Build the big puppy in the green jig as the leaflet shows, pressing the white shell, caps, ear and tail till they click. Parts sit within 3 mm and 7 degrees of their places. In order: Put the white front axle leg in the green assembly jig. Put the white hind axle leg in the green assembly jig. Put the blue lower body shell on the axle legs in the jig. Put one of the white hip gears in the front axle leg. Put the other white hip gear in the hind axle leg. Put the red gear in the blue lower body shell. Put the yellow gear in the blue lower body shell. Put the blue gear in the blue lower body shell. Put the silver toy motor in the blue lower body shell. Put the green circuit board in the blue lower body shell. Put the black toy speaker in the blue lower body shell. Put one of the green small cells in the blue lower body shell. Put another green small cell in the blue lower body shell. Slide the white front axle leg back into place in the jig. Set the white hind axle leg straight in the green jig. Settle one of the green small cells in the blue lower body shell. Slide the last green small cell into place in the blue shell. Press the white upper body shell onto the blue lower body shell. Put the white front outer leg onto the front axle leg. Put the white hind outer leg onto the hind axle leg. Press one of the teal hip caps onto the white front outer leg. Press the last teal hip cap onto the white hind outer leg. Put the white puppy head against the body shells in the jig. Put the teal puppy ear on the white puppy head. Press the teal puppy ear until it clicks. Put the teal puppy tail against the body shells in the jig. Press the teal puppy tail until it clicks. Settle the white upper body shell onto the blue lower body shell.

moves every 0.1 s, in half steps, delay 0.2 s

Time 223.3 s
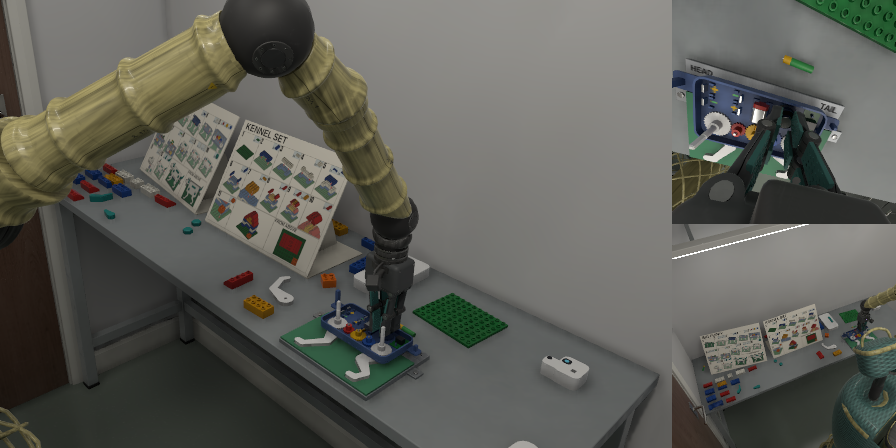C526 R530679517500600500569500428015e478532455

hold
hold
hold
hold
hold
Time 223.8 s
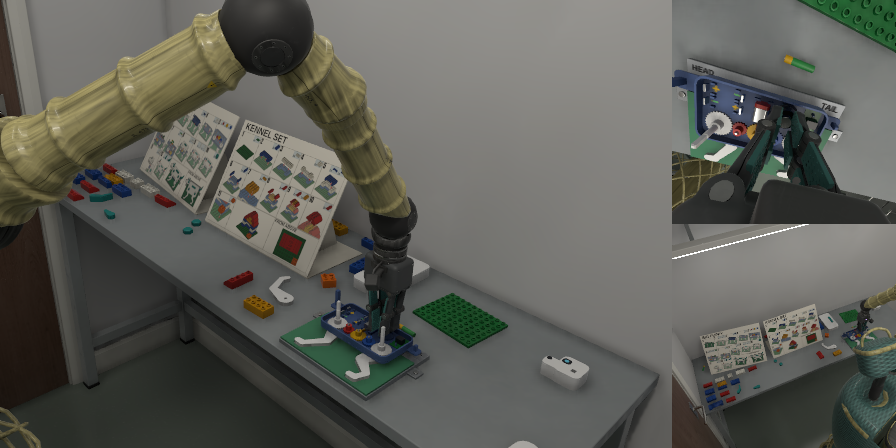C526 R530679517500600500569500428015e478531455

R498502502
R498506502
R498510500
R500510498
R500510500
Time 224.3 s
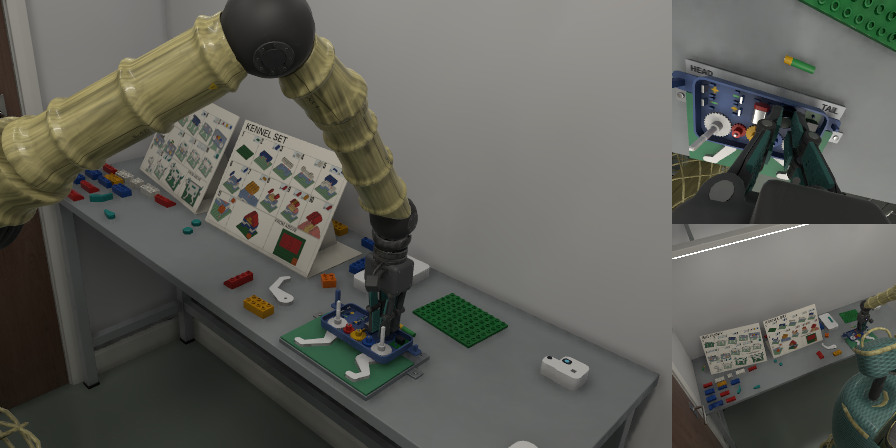C526 R530680517500600500569500428015e479532455

R500508500
hold
R498498500
hold
hold
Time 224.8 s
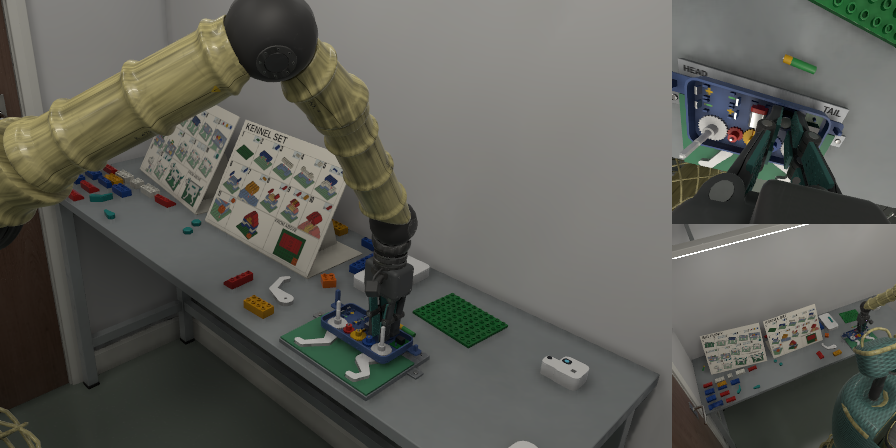C526 R530682517500600500569500428015e480533456

hold
hold
hold
R498498500500500500510
R498498500500500500506
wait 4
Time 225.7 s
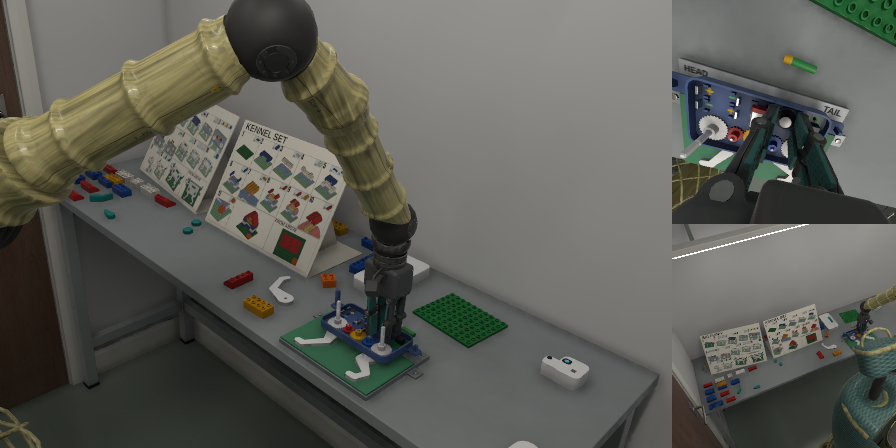C526 R530682517500600500569500428025e479533456

hold
hold
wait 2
R500472500
R500442500
R498418500
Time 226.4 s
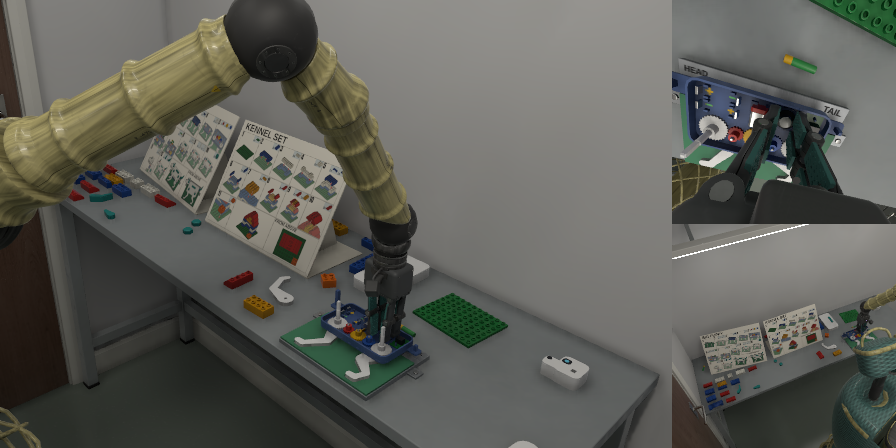C526 R530682517499600500569500428021e479533456

R493408504e466452475
R486406520500506498500e464452486
R478412538502512498504e459444517
R471420556503516495500
R465426565503520493503
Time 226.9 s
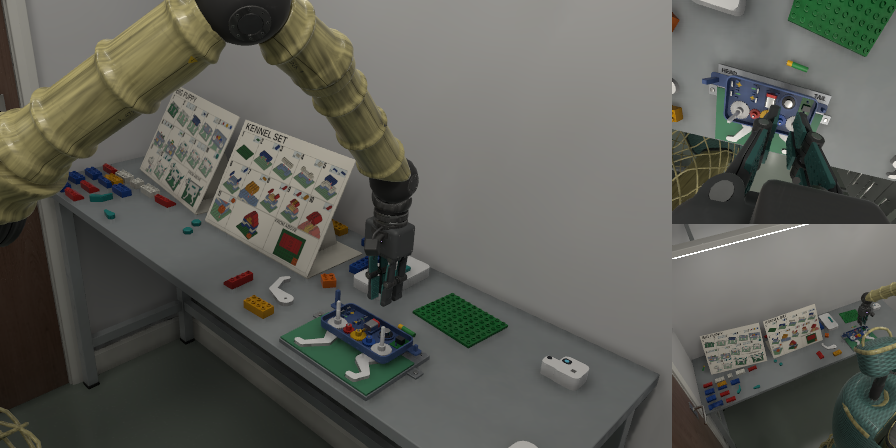C526 R528657521501600501566500425024e468517453

R462430568503520493500
R460432570505520495500
R464438568505522495500e454456541
R468438569505522493505e450456544
R464436569505522493500
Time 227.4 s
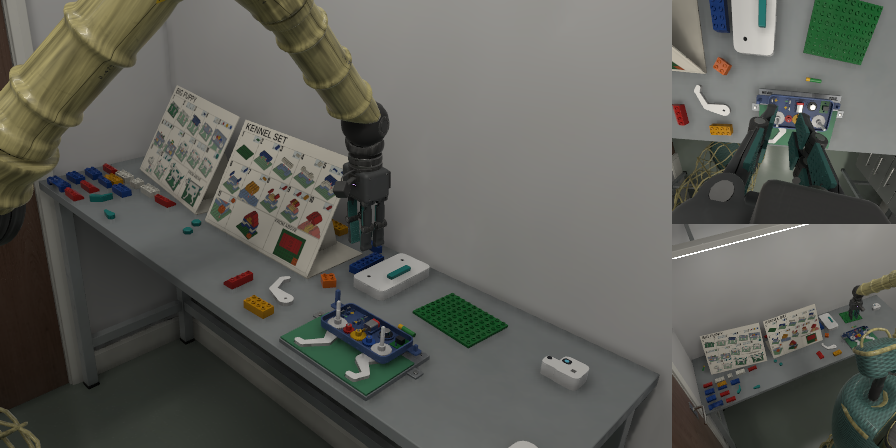C526 R518638540508600504550499413027e454502467

R460432570505522493500
R460432570503522493503
R462434570503522493505
R467440565503520493500
R470446558503518493500
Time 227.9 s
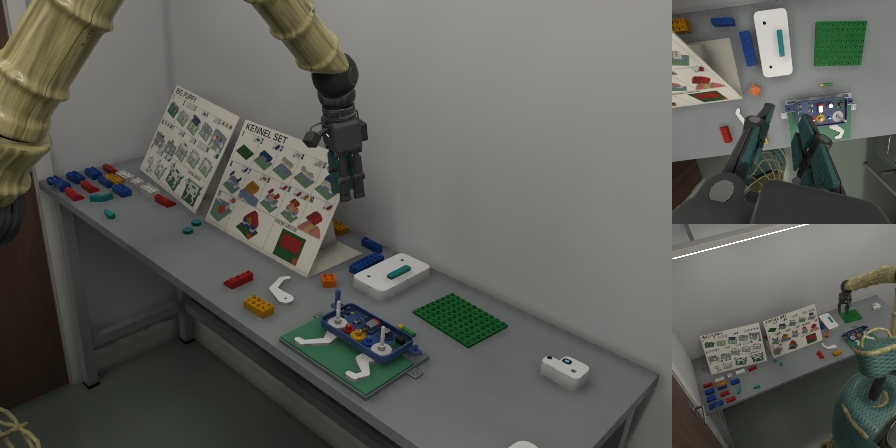C526 R508620559516599504530499405037e437490482

R475456545503514495500e459484530
R483468533502510498500e473490518
R493484516e486496509
Re497498503
hold
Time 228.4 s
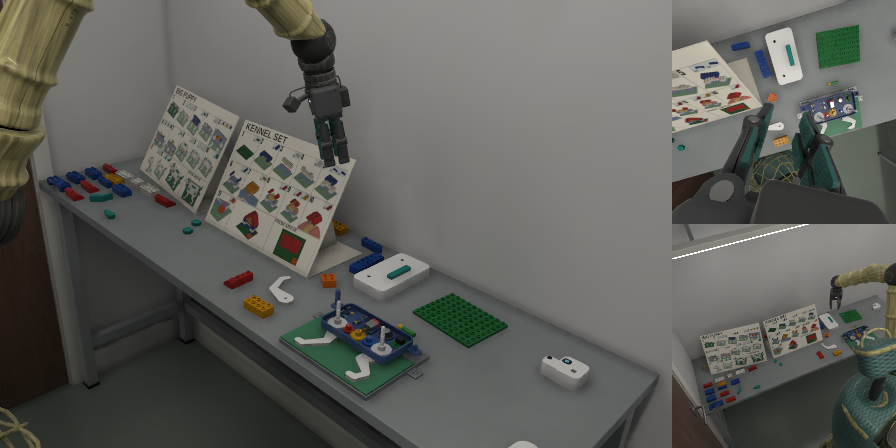C526 R502610570520598504519500402037e427486490

hold
hold
hold
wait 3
B501500503
R500500500 B504500511
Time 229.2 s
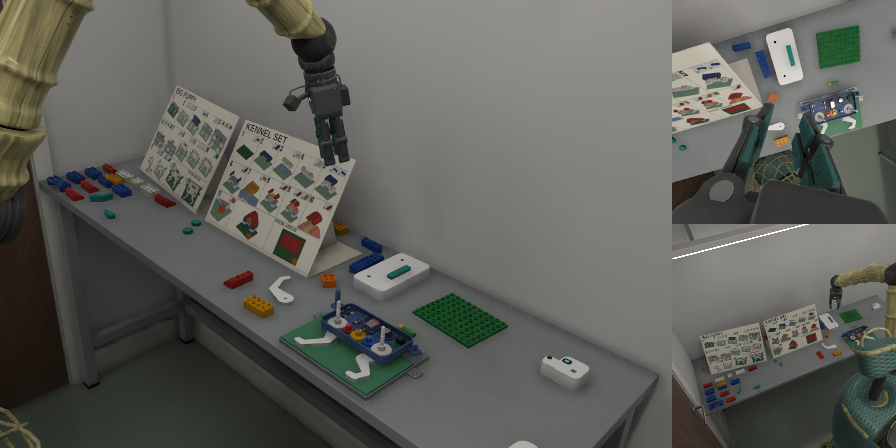C526 R502609570520598504519500402037e427486491

B509500523
R497502507 B513500535
B517501546
R497500503500500498500 B521501556
R497498503 B524501563
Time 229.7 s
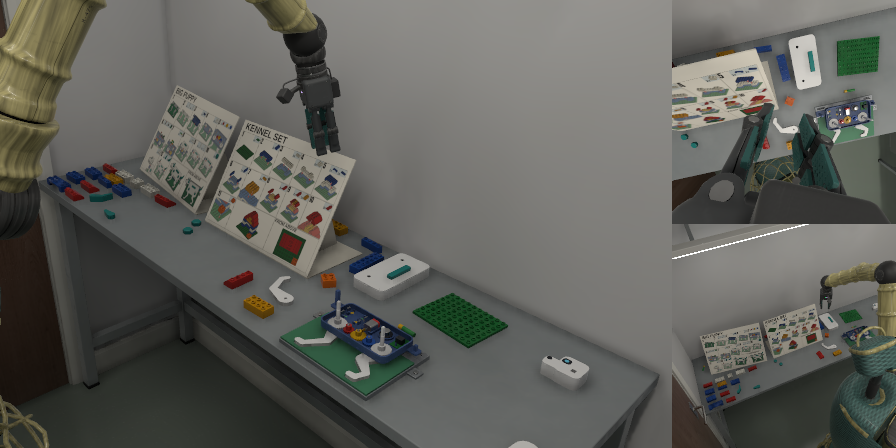C526 R494610595519598506530500405037e427486508

B526502569
R498500502 B528502574
R497500503 B529502575
B529502575
B528502572
